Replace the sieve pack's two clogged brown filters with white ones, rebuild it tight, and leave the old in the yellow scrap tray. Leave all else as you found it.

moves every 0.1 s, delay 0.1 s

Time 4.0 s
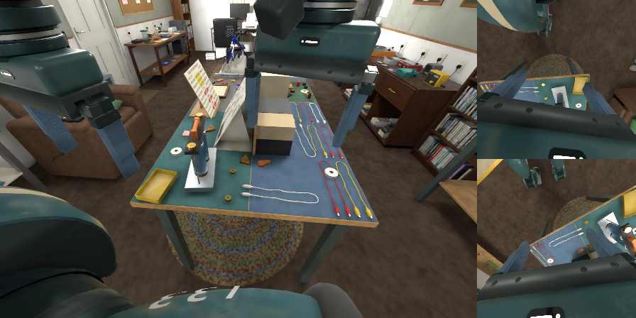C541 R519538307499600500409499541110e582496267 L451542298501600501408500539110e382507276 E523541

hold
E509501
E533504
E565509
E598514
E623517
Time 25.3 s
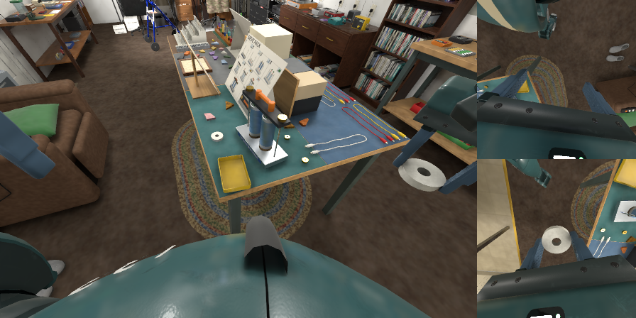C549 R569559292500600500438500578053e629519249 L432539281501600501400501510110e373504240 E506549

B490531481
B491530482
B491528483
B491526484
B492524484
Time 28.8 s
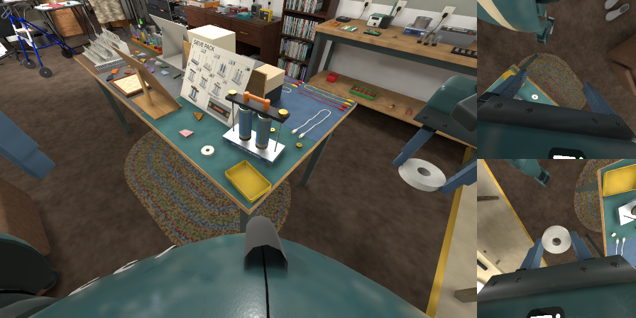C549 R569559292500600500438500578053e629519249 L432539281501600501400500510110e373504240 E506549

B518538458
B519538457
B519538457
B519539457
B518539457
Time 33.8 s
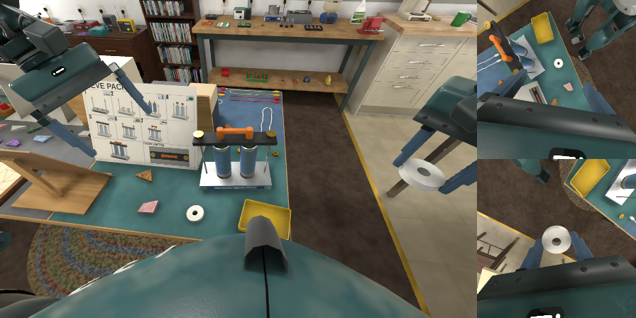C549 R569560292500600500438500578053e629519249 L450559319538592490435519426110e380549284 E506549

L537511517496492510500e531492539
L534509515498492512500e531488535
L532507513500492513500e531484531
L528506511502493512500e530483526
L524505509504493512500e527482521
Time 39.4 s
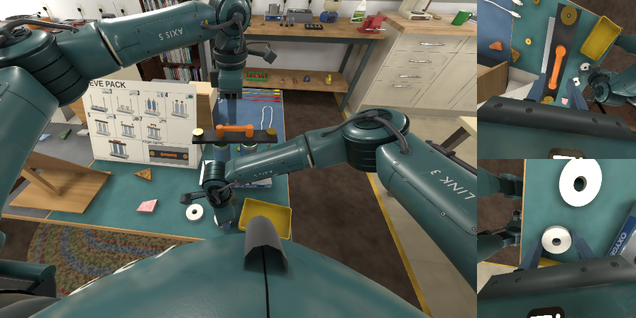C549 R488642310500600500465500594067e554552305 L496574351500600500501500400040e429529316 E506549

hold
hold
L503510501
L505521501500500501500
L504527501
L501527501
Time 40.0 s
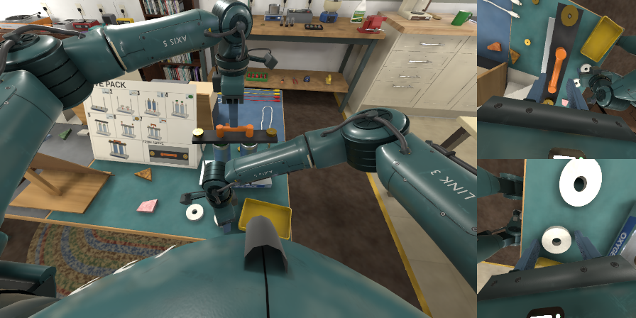C549 R488642310500600500465500594069e554552305 L498580351499600500501500400040e431533317 E506549

L500523500
L500516500
L500508500
hold
hold
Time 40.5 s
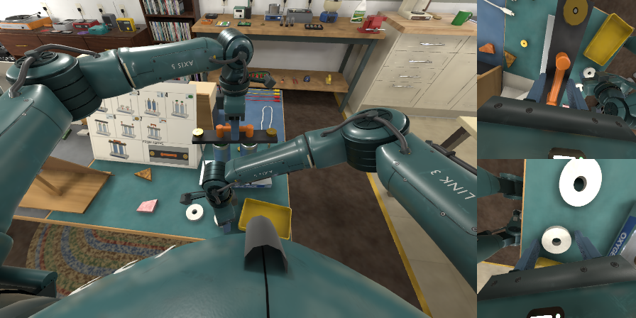C549 R488642310500600500465500594069e554552305 L498589351499600500501500400040e430536317 E506549

L500500500500500500460
hold
hold
hold
hold
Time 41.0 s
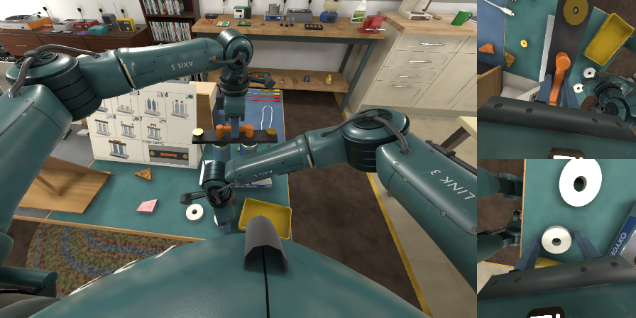C549 R488642310500600500465500594069e554552305 L498589351499600500501500400014e430536317 E506549

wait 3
L500498500
L500495500
L500492500
L500489500
L500492500
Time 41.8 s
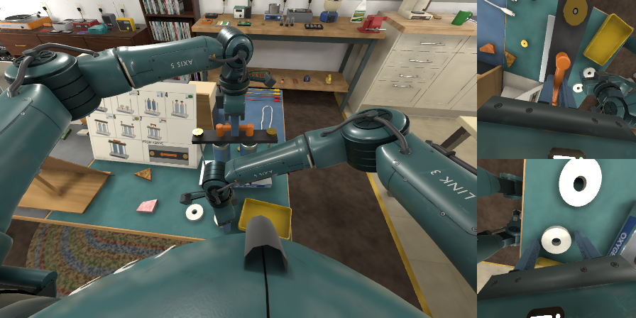C549 R488642310500600500465500594069e554552305 L498587351499600500501500400013e430535317 E506549

L500493500
L500495500
hold
hold
hold
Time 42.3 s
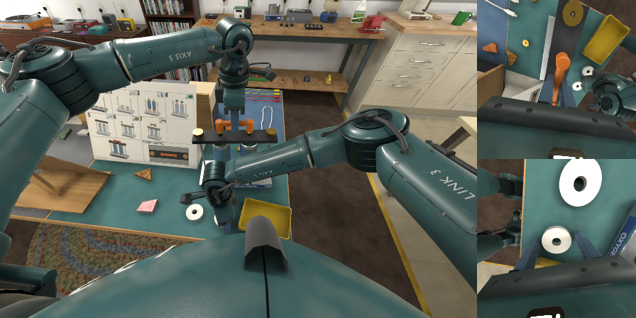C549 R488642310500600500465500594069e554552305 L498584351499600500501500400013e430534317 E506549

R500498500
R500495500
R500492500
R501490500500501500475
R506485501500506500500
R511480501500512500500
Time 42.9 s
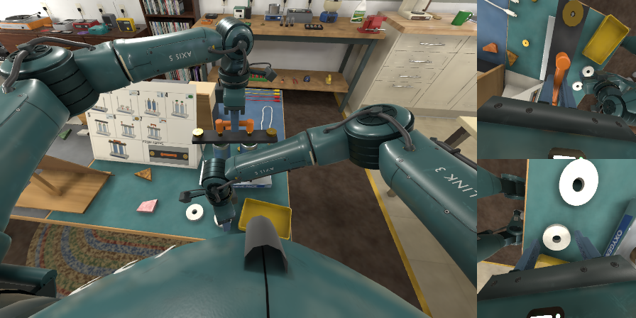C549 R488638310500600500466500594060e556549306 L498584351499600500501500400013e431534317 E506549

R518479500500516500500
R523480499500518500500
R525482499500518499500
R524483499500518499500
R523483499500519500500
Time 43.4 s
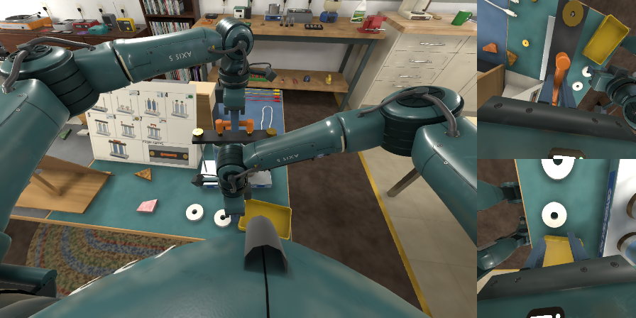C549 R499627310500600500497500600044e569541305 L498584351499600500501500400013e430534317 E506549

R523483500500519500500
R523484500500518500500
R522484500500518500500
R521484501499519500500
R521484501499519500500
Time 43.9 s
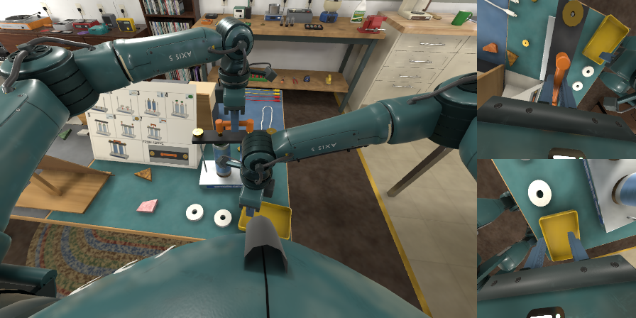C549 R511618310499600501533500595044e582536302 L498584351499600500501500400013e430534317 E506549

R520484502500518500500
R520484503500518499500e517487492
R520484503500519499500e517486491
R520484503500519500500
R520483504500518500500
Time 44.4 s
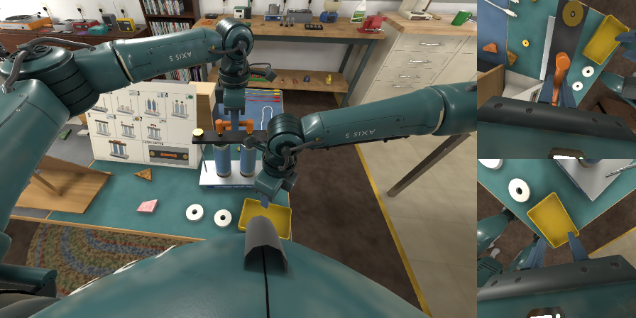C549 R522609311500600500564500577044e593529297 L498584351499600500501500400013e431534317 E506549

R519483505500518500500
R518484505500518500500
R519484506500519500500
R519483508500519500500
R518483508499518500500
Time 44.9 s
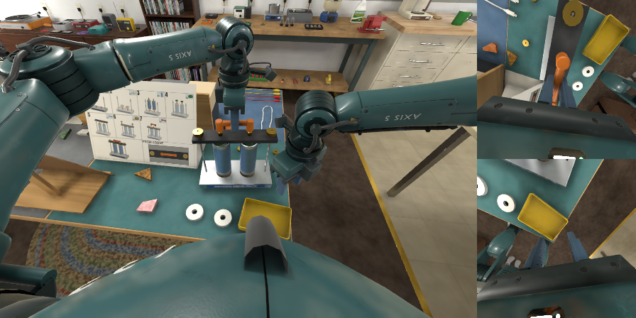C549 R533600314499600501587500550044e603525290 L498584351499600500501500400013e430534317 E506549

R518483509499518500500
R518483510500519499500
R518483511500519499500
R517483513500518500500e507490491
R517483514500518500500
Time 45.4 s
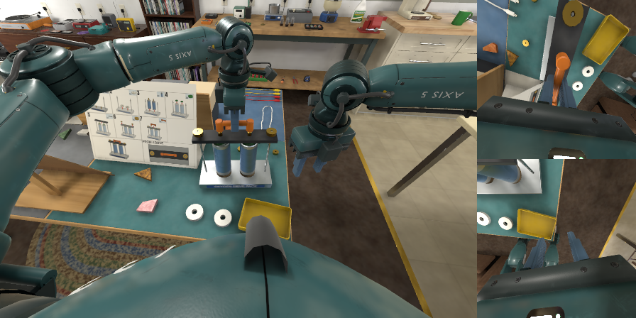C549 R543590320500600500599500516044e608521285 L498584351499600500501500400013e430534317 E506549

R516483515500519500500
R516482517500519500500
R515483519500518500500
R514484521500518500500
R513485521500517499500
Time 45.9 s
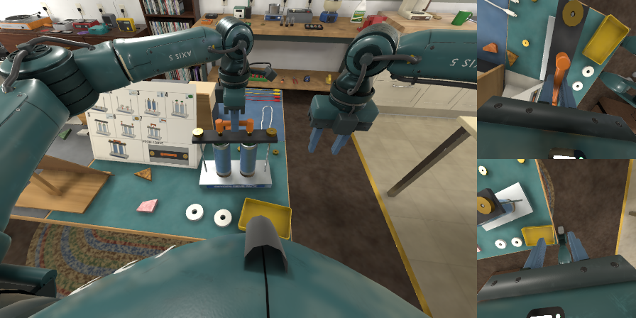C549 R552581329499600500598501481044e609518282 L498584351499600500501500400013e430534317 E506549

R510488518500514499500
R506493514500509500500
R503497508500505500500
hold
hold
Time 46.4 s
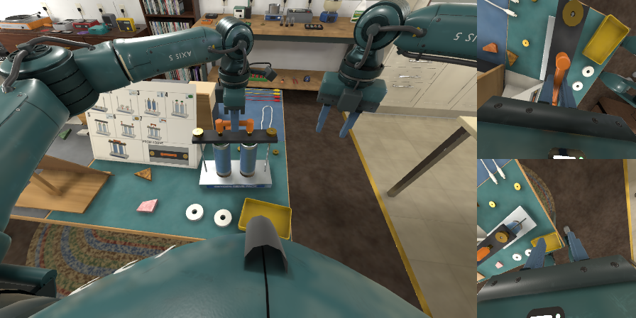C549 R556576337500600499593500462044e608517283 L498584351499600500501500400013e430534317 E506549

hold
L500497500
L499495498
L497494490
L492495480
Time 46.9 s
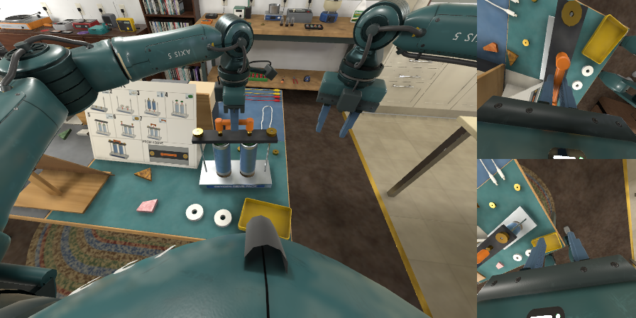C549 R556576337500600500593500463044e608517283 L497582349499600500501500400013e429533316 E506549

L483501472
L474509467
L467516469
L463521473
L462525478
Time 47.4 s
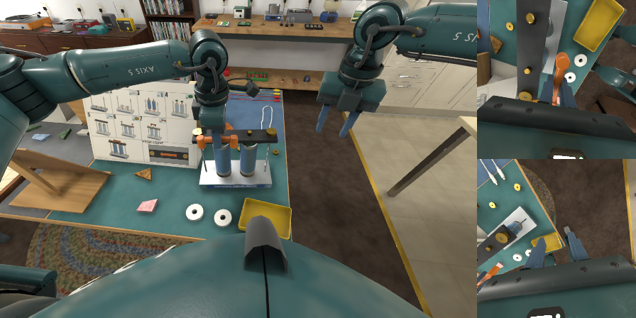C549 R556576337500600500593500463044e608517284 L483588334499600501501501400013e410537311 E506549

L462527483
L462529487
L464531489
L465533492
L466535495
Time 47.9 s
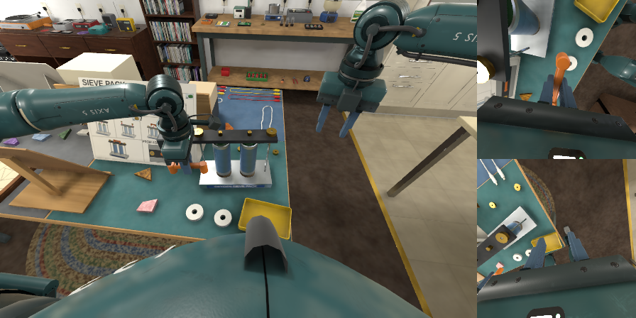C549 R556576337500600500593500463044e608517284 L462604328499600501501501400013e392544299 E506549

L469538498
L473541500e487510485
L481544503e495512492
L489545504e501513498
L498541503e507515503
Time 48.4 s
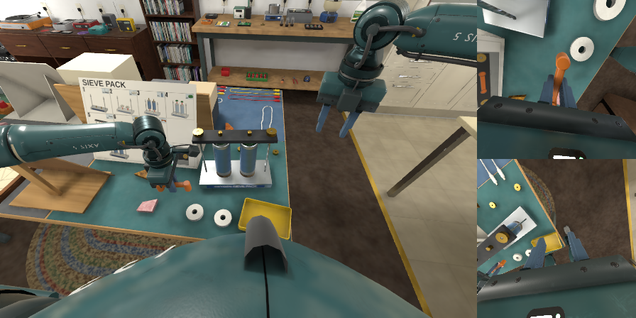C549 R556576337500600500593500463044e608517284 L450628328499600500501500400013e387551292 E506549

L504533503
L504523502
L502515501
L501509500
L500506500
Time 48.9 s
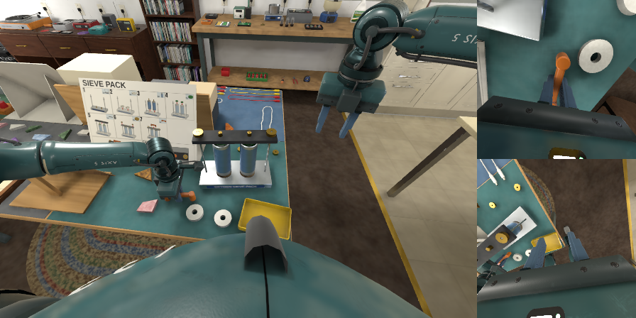C549 R556577337500600500593500463044e608517284 L451640329499600501501501400013e390557294 E506549

hold
hold
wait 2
L500501500500500500527
hold
hold
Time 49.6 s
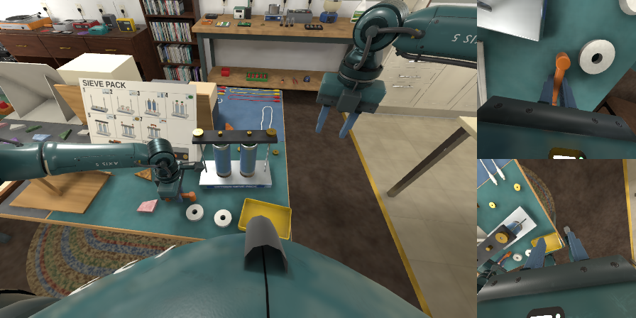C549 R556577337500600500593500463044e608517284 L451641329499600501501501400022e390557294 E506549

hold
hold
L500499500
hold
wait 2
R488498510 L500495500
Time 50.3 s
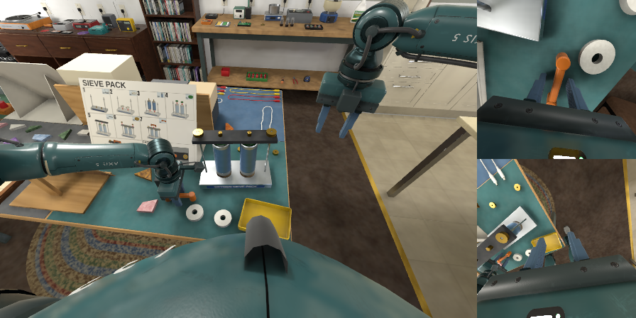C549 R556577337500600500593500463044e608517284 L451641329499600501501501400040e390557294 E506549

R476497519 L500489500
R463499523 L499484500
R456501523 L499478500500501500504
R452503520 L497470499499505500500
R454506516 L495462500499509500500
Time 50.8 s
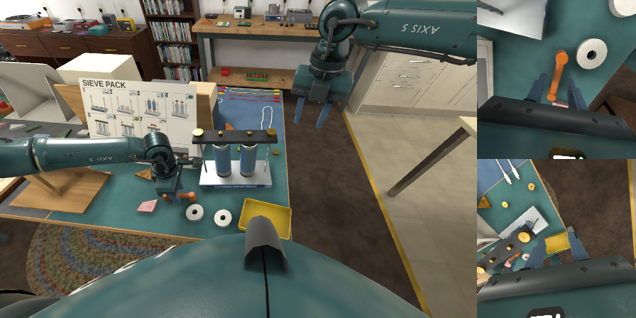C549 R539576347500600499593499463044e589517296 L451632329499600501499501400044e388552293 E506549

R463507511 L496455501500513500500
R475507506 L497451503500516500500
R488504503 L502450507500518500500
L507450511500518500500e504480507
L512452514499518500500e510479513
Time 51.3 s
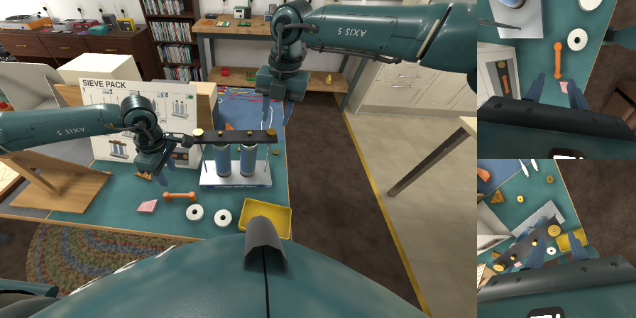C549 R524579352500600500593499463044e579519301 L450606331499600501471501404044e385542292 E506549

Re500497499 L516454518499518500500
L521459522500518500500
L526465525500518500500
L531475528500516501500
L533485529501514500500
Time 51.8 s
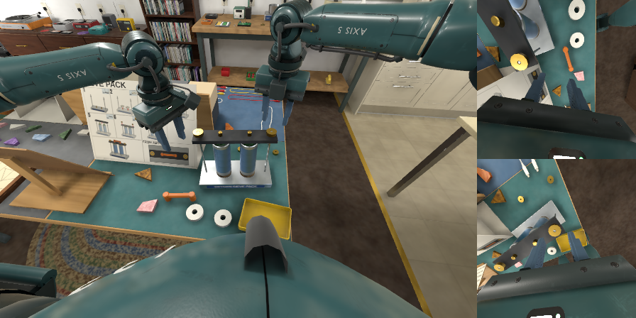C549 R524579352500600500593500463044e579518301 L461583342499600500441500419044e399533304 E506549

L527497523500511500500
L518505516500507500500
L508506508501504500500
hold
hold
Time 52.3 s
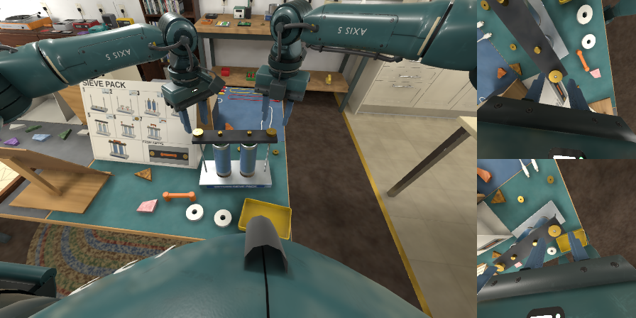C549 R524579352500600500593500463044e579518301 L472582351499600500429500430044e408533310 E506549

hold
hold
R499508502 L500509501
R498516503 L499516501
R498521503 L499517501e499504500
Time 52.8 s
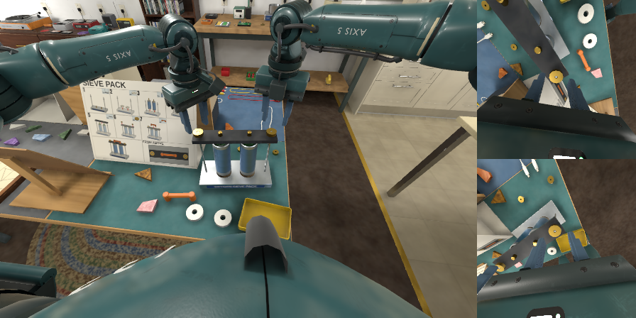C549 R524581352500600500593500463044e578520301 L472585351499600501429500429044e408535310 E506549

R499522501 L500513501
R500518500501500500500 L500507500
R500513500
R500505500
R500502500
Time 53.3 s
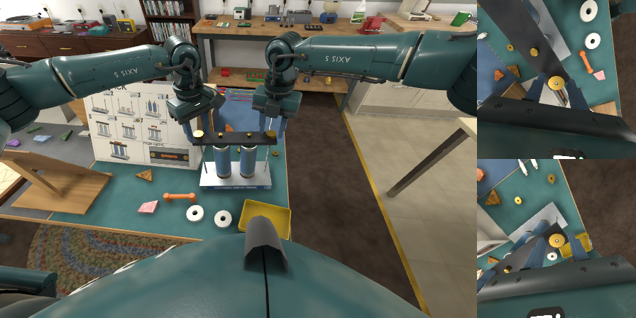C549 R523592352500600500593500463044e578524302 L471591351499600501429500429044e408537309 E506549

hold
R500500500500500500474 L500500500500500500474
hold
hold
hold
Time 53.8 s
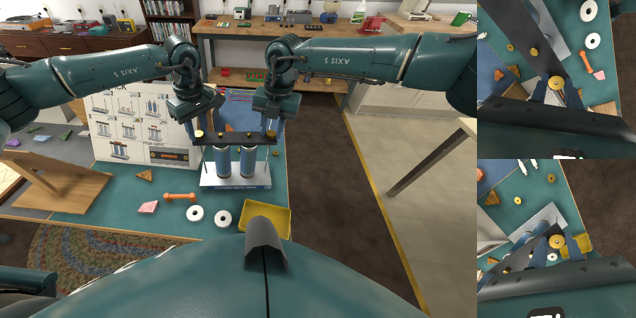C549 R524592352501600500593500463027e578524302 L471591351499600501429500429029e408537309 E506549

hold
hold
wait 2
R500500500500479500500 L500500500500479500500
R500500500500458500500 L500500500500458500500
R500500500499450500500 L500500500500450500500
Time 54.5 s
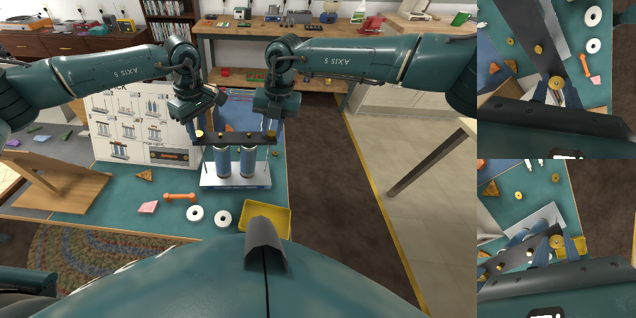C549 R524592352501600501600499493027e578525302 L471591351499600501454500411029e408537310 E506549

R500500500499450500500 L500500500501450499500
R500500500500450500500 L500500500501450499500
R500499500500450500500 L500500500500450500500
R500499500499450500500 L500500500500450500500
R500499500499450500500 L500500500501450500500
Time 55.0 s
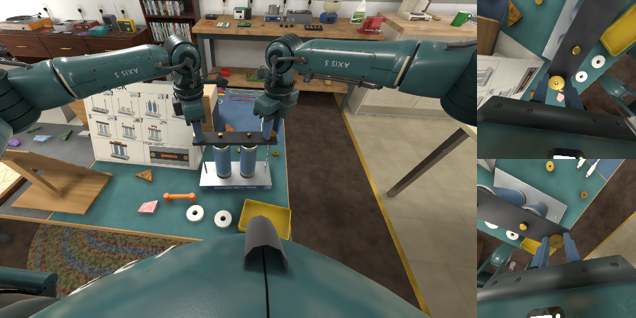C549 R523592352500600500564499577027e579528303 L471591351499600501545501411029e408538310 E506549

R500499500500450500500 L500500500501450500500e499497500
R500499501500450500500 L500500500500450500500
R500499501499450500500 L500500499500450500500
R500499501499450500500 L500499499500450500500
R500499501500450500500e501499499 L500499499500450500500
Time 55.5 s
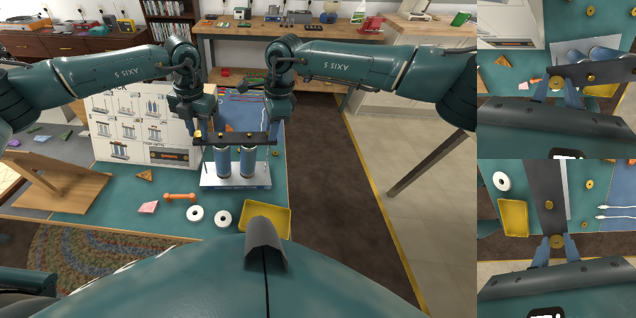C549 R523592352500600500475500597027e579530303 L471591351499600501599501484029e408538310 E506549

R501499501500450500500 L500499499500450499500
R500499501500450500500 L501499499501450499500
R500499501500450500500 L501499499500450500500
R500499501500450500500 L501499499500450499500e500497501
R500499501500450500500 L501499499500450499500
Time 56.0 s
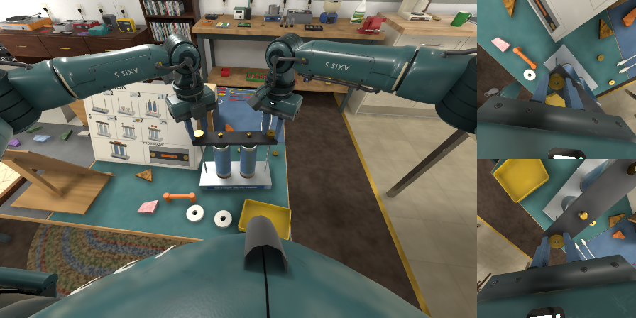C549 R523592352500600500407500536027e579530303 L471591351499600501570500571029e408538310 E506549

R500499501499451500500 L501499499500451499500
R500499501499450499500 L501499500500450499500
R500499501500450500500 L501499500500450499500
R500499501500453500500 L501499500501453499500
R500499501500471500500 L501499500501471499500
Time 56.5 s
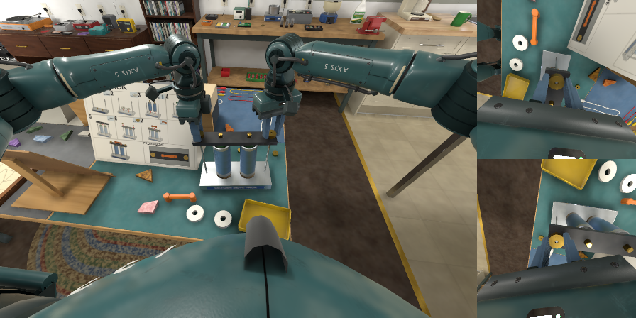C549 R524592352501600500415500448027e579532303 L471591351499600501486499599029e408538310 E506549

R500499501500490500500 L501499500501490499500
hold
L501499500500500500500
hold
hold
R500500500500500500500
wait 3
R500500500500500500510 L501499500500500500510
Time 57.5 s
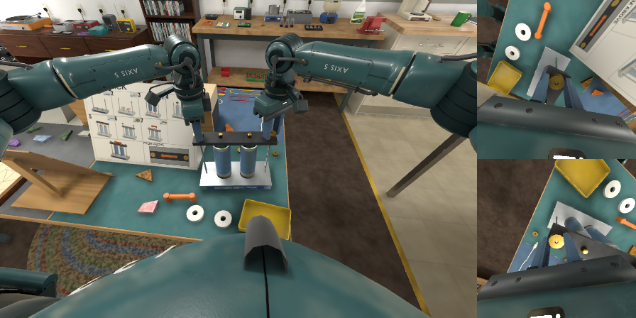C549 R524592352501600500420500440027e579532303 L471591351499600501476499597029e408538310 E506549

R500500500500500500509 L501499500500500500509
R500499500 L500500500
R500499500500501500500
hold
hold
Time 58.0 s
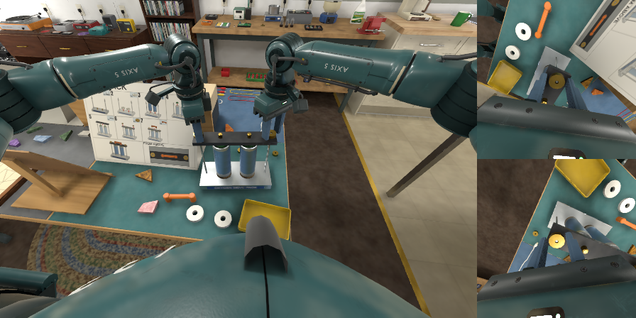C549 R524592352501600500420500440036e579532303 L472591351499600501476499597038e408538310 E506549

R500500500500501500500 L500500500500502500500
R500500500500518500500 L500500500500519500500
R500500500501540500500 L500500500500540500500
R500500500501551500500 L500500500500551500500
R500500500500554500500 L500500500500554500500
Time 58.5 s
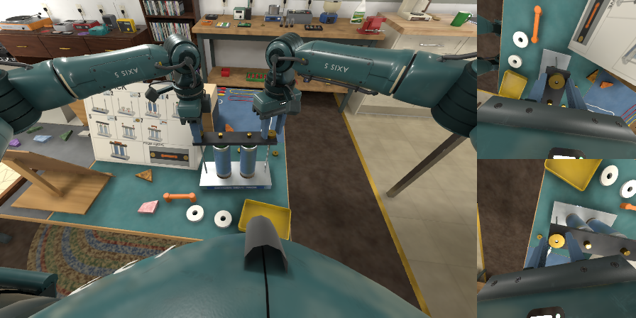C549 R524592352501600501403501476036e580532303 L472591351499600501516499599038e408538310 E506549

R500500500500555500500 L499500500500554501500
R500500500500555500500 L499500500500555501500
R500500500500554500500 L500500500500555500500
R500500500501554500500 L501500500500554500500
R500500500501555500500 L500500500500555500500e499496500
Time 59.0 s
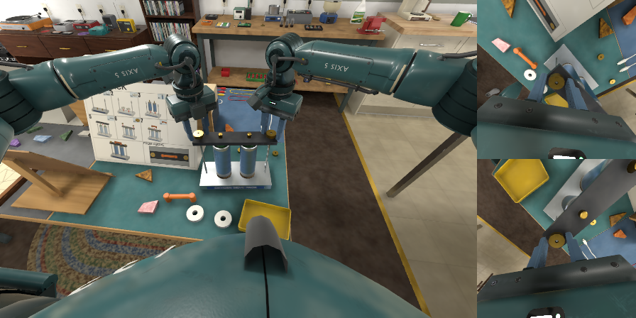C549 R524592352501600500429501571036e579531303 L471591352499600501593500537038e408539310 E506549

R500500500500554500500e500494499 L500500499500555500500
R500500500500555500500 L500500500500554500500
R499500500501554500500 L500500500500554500500
R500500500501554500500 L500500500500554501500
R500500500500555500500 L500500500500555501500
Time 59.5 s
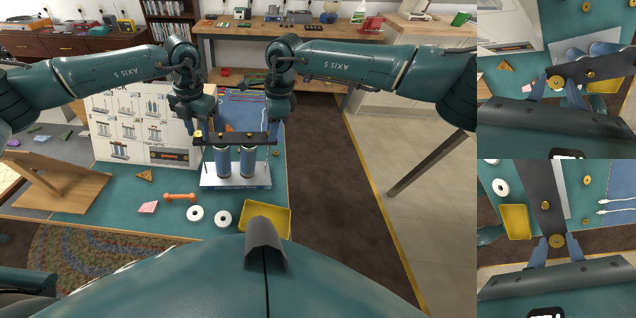C549 R523592352501600500524499597036e579529303 L471591351499600501580501440038e408538309 E506549

R500500500500555500500 L500500500500555500500
R500500500501554500500 L500500501500554500500
R500500500501554500500 L500500501500554500500
R500500500500555500500 L500500500500555500500
R500500500500555500500 L500500500500555500500
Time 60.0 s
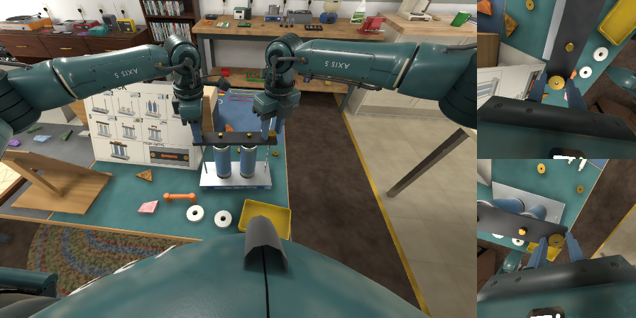C549 R524592352501600500596499529036e579528303 L472591352499600501489501401038e408538309 E506549

R500500500500554500500e499493499 L500500500500554501500e500496500
R500500500501554500500 L500500500500554501500
R500500500501554500500 L500499500500554500500
R500500500500554500500 L500500500500554500500
R500500500500554500500 L500500500500554501500
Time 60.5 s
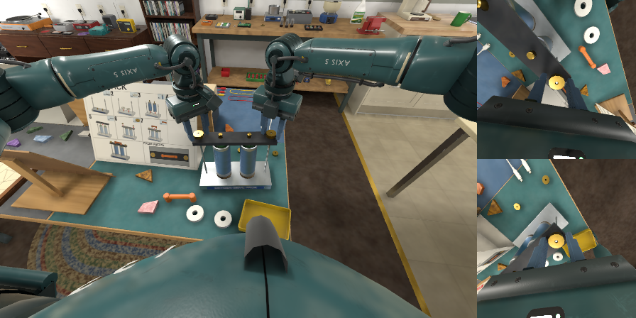C549 R524592352501600501575500433036e578525302 L471591351500600501409500458038e407538309 E506549

R500500500500555500500 L500500500500555501500
R500500500500554500500 L500500500500554500500
R500500500500554500500 L500500500500554500500
R500500500501553500500 L500500500500553501500
R500500500501536500500 L500500500500536501500
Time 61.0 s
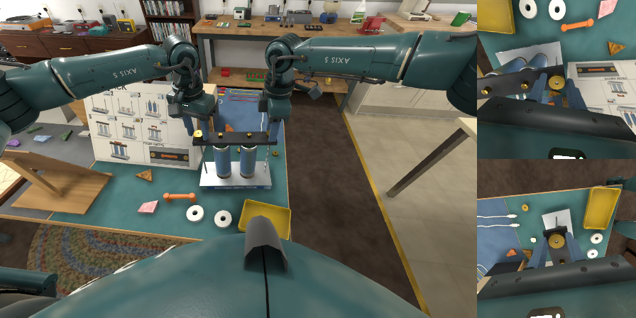C549 R524592352501600500481500402036e577523302 L472591351500600501417499556038e408538309 E506549

R500500500500514500500 L500500500500514500500e500497501
hold
R500500500500500500486 L500500500500500500486
hold
hold
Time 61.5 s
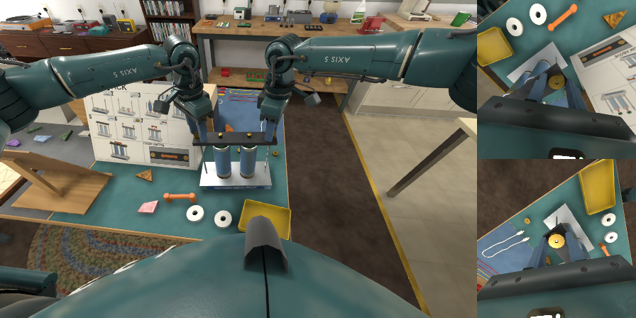C549 R524592352501600500460501408030e577523302 L472591351500600501432499573031e407537309 E506549

hold
R500500500500498500500 L500500500500498500500
R500499500500481500500 L500500500500481500494
R500499500499460500490 L500500500500460500500
R500499500499448500500 L500500500500448500500
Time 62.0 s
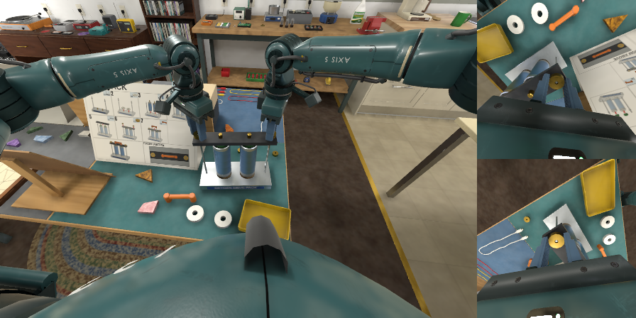C549 R523592352501600500479501402029e577524302 L471591351499600501418499558028e408537309 E506549

R500499500500446500500 L500500500500446499500
R500499500500446500500 L500500500500445499500
R500499500499446500500 L500500500500445499500
R500499500499445500500e500501500 L501500500500445500500e500497500
R500499500499445500500 L501500500500446500500
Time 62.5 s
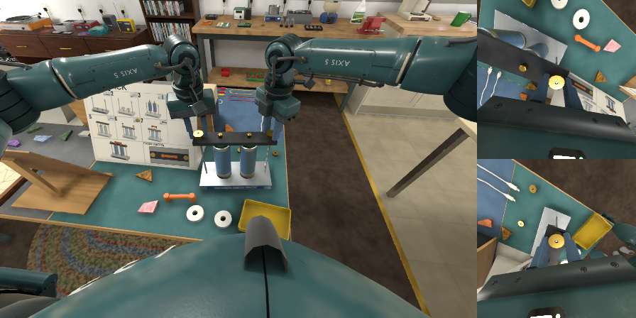C549 R523592352501600500572500431029e578526302 L471591351499600501408500460028e408538309 E506549

R500499500500445500500 L500500500500446499500
R500499500500445500500 L500500500501445499500
R500499500500445500500 L500500500501445500500
R500499500500446500500 L500500500501446500500
R500499500500445500500 L500499500501445499500
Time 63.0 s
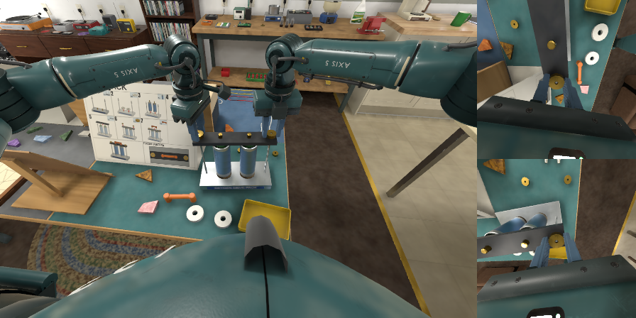C549 R524592352500600501596500527029e579528303 L471591351499600501487501401027e408538310 E506549

R500499500500445500500 L500499500501445499500
R500499500500446499500 L500499500501446500500
R500499500500445499500 L500499500500445500500e501498501
R500499500499446500500 L500499500500445500500
R500499500499446500500 L500499500500446500500
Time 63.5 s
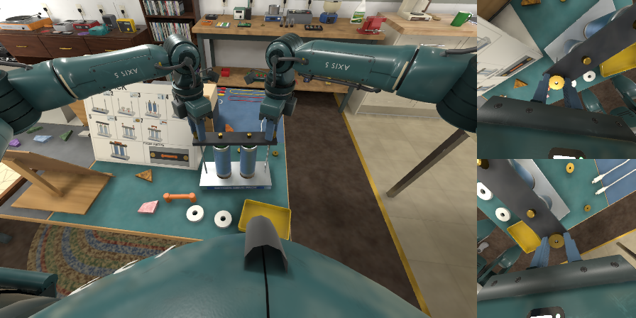C549 R524592352500600500526499597029e579530303 L471591351499600501578501438027e408538310 E506549

R500499500500445500500e500499500 L500499500501446499500
R500499500500445500500 L500499500501445499500
R500499500500446500500 L500499500500445499500
R500499500499445500500 L500499500500445499500
R500499500499445500500 L501499500500446499500e501497501
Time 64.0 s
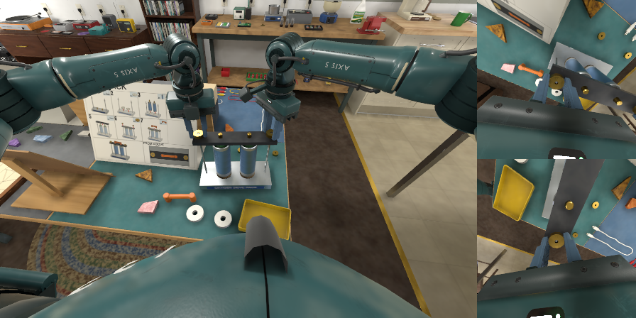C549 R524592352500600501431500572029e579531303 L471591351499600501594501535027e408538309 E506549

R500499500500446500500 L501499500500446499500
R500499500500445500500 L501499500500445499500
R500499500500446500500 L501499500500445499500
R500499500500445499500 L500499500500445499500
R500499500500446499500 L500499500501447500500
